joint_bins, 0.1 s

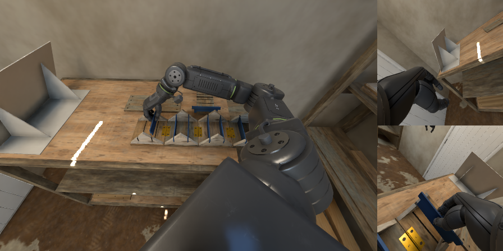R joints 43 63 -41 110 91 -66 -22, 478 -225 100, -4 8 -100, 54 84 4, 0, tips 13 35 104, 17 49 105, 3 46 105, -10 43 102, -23 44 91. L joints 123 103 -114 129 77 -50 16, 438 360 192, 25 -7 -97, -93 25 -26, 12, tips 12 -22 104, 12 -57 105, 5 -37 62, -8 -34 56, -18 -33 50. Torso joints 721. Base. Head -44 50. Camera 107 -53 526, 45 -45 -77, -70 -72 0

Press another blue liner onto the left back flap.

128 128 128 128 127 129 128 0 128 128 128 128 128 128 128 128 128 128 128 128 128 128 128 128 128 128 128 128 128 128 38 128 128 128 128 128 128 128 128 128 128 128 128 128 128 128 128 128 128 128 128 128
